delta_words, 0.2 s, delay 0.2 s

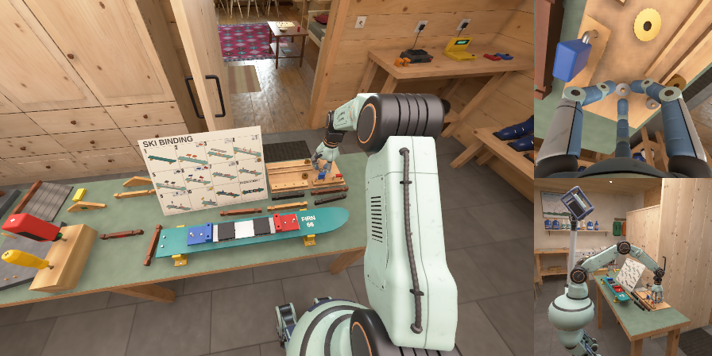R 254 645 566, 0 100 0, -15 0 99, 26, tips 0 -20 146, 18 10 146, -18 10 146. Base. Head -9 52. Camera 678, 0 78 62, 100 0 0

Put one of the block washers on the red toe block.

R down 4 close 1t500502500i499499500m502499500 B500500500
